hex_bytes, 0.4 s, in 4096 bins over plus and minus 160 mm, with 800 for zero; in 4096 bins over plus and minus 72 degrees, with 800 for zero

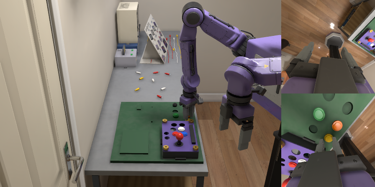R 228 925 1400, 0 100 0, 78 0 62, 29. L 266 591 780, 0 100 0, -32 0 95, 94. Base. Camera 982, -1 49 87, 100 2 0

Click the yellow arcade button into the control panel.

7FB7FC81F800800800B04800800800800800800000800800800
